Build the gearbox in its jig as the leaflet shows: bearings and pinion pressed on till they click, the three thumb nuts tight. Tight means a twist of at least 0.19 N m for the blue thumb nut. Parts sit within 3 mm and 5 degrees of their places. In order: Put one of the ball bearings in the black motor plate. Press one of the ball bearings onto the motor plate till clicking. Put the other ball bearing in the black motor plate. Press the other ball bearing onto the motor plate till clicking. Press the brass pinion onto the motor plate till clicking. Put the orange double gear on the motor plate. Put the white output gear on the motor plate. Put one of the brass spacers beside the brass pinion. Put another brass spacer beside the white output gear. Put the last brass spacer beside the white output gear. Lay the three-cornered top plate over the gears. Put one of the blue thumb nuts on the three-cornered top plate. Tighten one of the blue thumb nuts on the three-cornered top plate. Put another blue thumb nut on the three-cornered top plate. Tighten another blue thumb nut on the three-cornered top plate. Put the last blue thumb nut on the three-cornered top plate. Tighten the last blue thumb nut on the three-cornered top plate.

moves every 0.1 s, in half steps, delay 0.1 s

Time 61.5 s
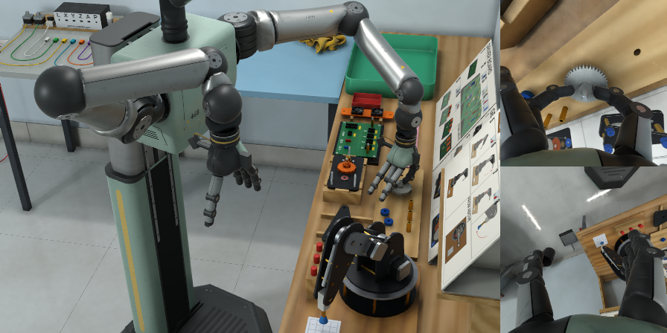C535 R482740560500600499554501584126t500425645i523574647m500574647r477574647e409666549 L600833692497600497579504561024t500522629i523398629m500481631r477398629e566723746

Lt500497500m500505500
Lt500496500m500505500
Lt500496499m500505499
Lt500500499m500501499
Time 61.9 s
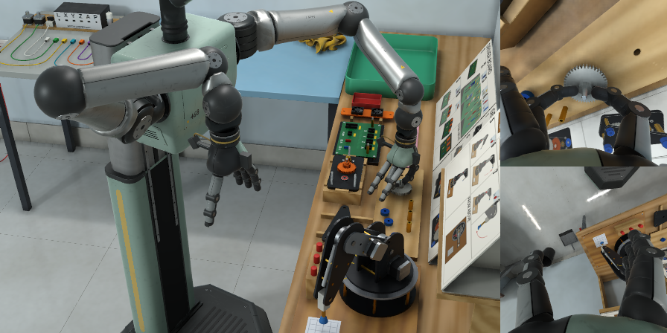C535 R482740560500600499554501584126t500425645i523574647m500574647r477574647e409666549 L600833692497600497579504561016t500520630i523398629m500486631r477398629e566723746

L498498500t500498498i500502502m500506497r500502502
Li500503503r500503503
Lt500496498r500504503
Lr500505504
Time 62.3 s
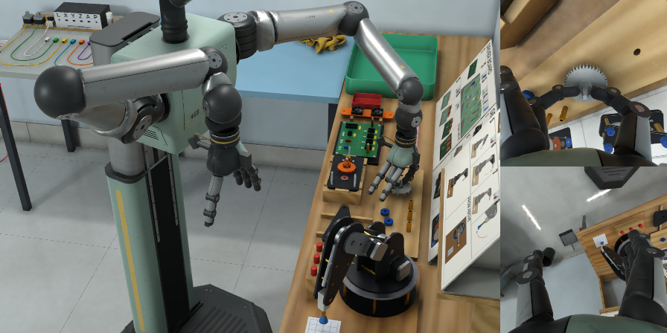C535 R482740560500600499554501584126t500425645i523574647m500574647r477574647e409666549 L600833692497600497579504561014t500519629i523400632m500487630r477402633e566723746

Lm500506497
L498498500t500496498i500501501m500507497r500503503
L498494500t500495498i500502501m500508497r500503502
L498488500t500494498i500502502m500509496r500503503
L498482500
L498470500t500492496i500504503m500511494r500503502
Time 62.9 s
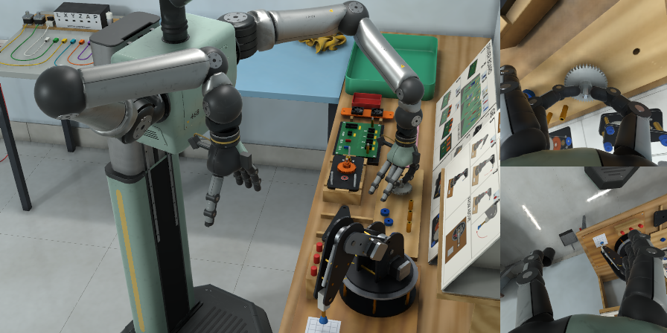C535 R482740560500600499554501584126t500425645i523574647m500574647r477574647e409666549 L600832692497600497579504561014t500519629i523403634m500488631r477405636e566722747

L496444500i500503502m500512494r500499499
L488420501500506500500t500491496m500513493
L451420509500528500500t500491495i500503502m500514492r500496497
L407436517500550500500t500490495i500504503
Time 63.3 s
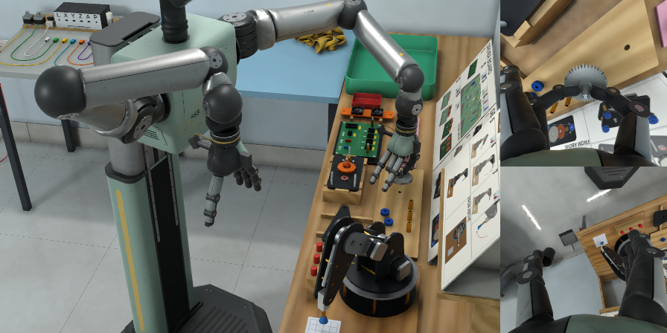C535 R482740560500600499554501584126t500425645i523574647m500574647r477574647e409666549 L599821692497600497580504560013t500519630i523406636m500488631r477408638e564718750

L382460523502564500500t500490494i500505503m500515491e473480555
L372480524502572500500
L372496524500572500500t500489494i500503502m500517490r500499499
L387512521500564500500t500488493i500503502m500517489
